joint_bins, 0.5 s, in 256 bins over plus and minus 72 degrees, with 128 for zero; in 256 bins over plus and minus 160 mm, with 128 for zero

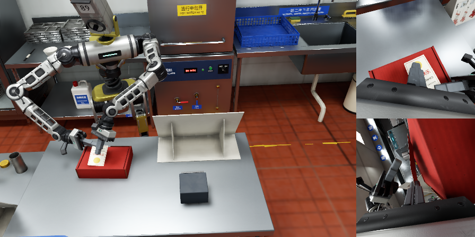R joints 40 67 -89 102 -134 -32 106, 423 -173 902, 61 79 -12, -19 0 -98, 0. L joints 88 -3 -110 71 -102 37 28, 510 -163 930, 32 -48 -82, -83 -56 0, 0. Torso joints 464. Base. Camera 1568 -68 1867, -76 22 -61, 31 95 -5

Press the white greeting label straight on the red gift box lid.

127 125 127 124 127 126 128 0 116 119 127 107 131 123 115 1 128 128 128 128
